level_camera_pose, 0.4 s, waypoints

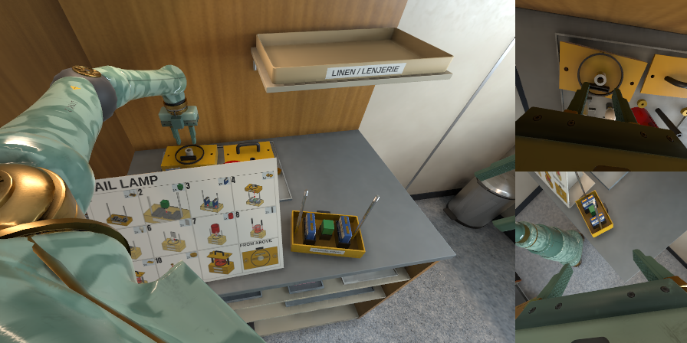R 427 329 254, -47 87 18, 36 0 93, 110. L -249 498 634, 0 100 0, 100 0 6, 42. Base. Head 39 46. Camera 618, 0 72 69, 100 0 0
R607582313453587518536500593110 L438625408500600500600500506042 B500500500 E500500

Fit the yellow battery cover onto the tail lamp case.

L437638409500600500600500506043 E499500
